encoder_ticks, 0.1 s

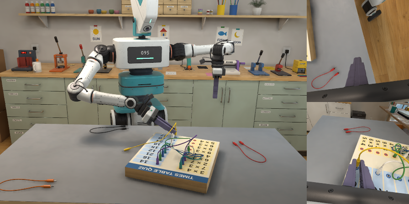R joints 53 34 -80 102 -130 27 9, 497 65 85, 39 75 -53, 89 -46 0, 11. L joints 115 79 -108 121 -82 93 -72, 360 356 211, 0 0 -100, -91 42 0, 0. Torso joints 377. Base. Camera 1744 -385 660, -92 25 -30, 26 97 1
2648,2433,1133,3208,568,2356,2150,11,3359,2942,819,3428,1110,3111,1224,0,377,0,0,2048

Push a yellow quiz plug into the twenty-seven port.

2639,2429,1130,3196,565,2346,2144,0,3359,2942,819,3427,1110,3110,1224,0,377,0,0,2048
